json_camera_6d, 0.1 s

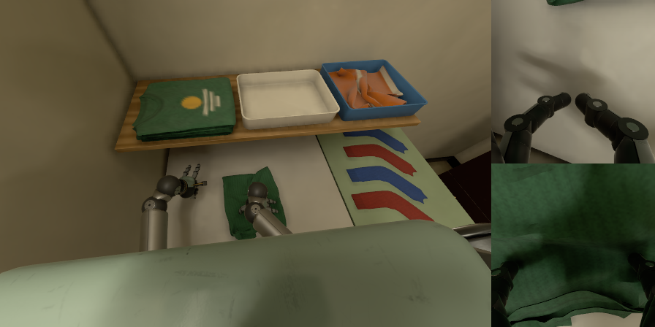R 45 229 832, 0 52 85, 99 -12 7, 119, tips 0 -70 145, 23 103 129, 0 67 147, -23 102 129. L -238 115 815, 11 16 98, 9 98 -17, 4, tips 0 12 145, 23 -102 130, 0 -10 147, -23 -103 129. Base. Head -6 59. Camera 1604, 0 -52 -86
{"right": {"position": [0.045, 0.229, 0.832], "rotation": [-0.136, -0.845, 0.516, 0.991, -0.116, 0.070], "gripper": 0.119, "thumb": [0.000, -0.070, 0.145], "index": [0.023, 0.103, 0.129], "middle": [0.000, 0.067, 0.147], "ring": [-0.023, 0.102, 0.129]}, "left": {"position": [-0.238, 0.115, 0.815], "rotation": [0.990, -0.109, -0.092, 0.093, 0.982, -0.166], "gripper": 0.004, "thumb": [0.000, 0.012, 0.145], "index": [0.023, -0.102, 0.130], "middle": [0.000, -0.010, 0.147], "ring": [-0.023, -0.103, 0.129]}, "base": [0.000, 0.000, 0.000], "head": [-0.110, 1.026]}

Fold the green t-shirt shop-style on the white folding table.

{"right": {"position": [0.044, 0.242, 0.829], "rotation": [-0.110, -0.848, 0.519, 0.994, -0.094, 0.056], "gripper": 0.115, "thumb": [0.000, -0.070, 0.145], "index": [0.023, 0.103, 0.129], "middle": [0.000, 0.063, 0.148], "ring": [-0.023, 0.102, 0.129]}, "left": {"position": [-0.238, 0.115, 0.816], "rotation": [0.990, -0.109, -0.092, 0.093, 0.982, -0.166], "gripper": 0.004, "thumb": [0.000, 0.011, 0.145], "index": [0.023, -0.103, 0.129], "middle": [0.000, -0.010, 0.147], "ring": [-0.023, -0.102, 0.129]}, "base": [0.000, 0.000, 0.000], "head": [-0.110, 1.026]}
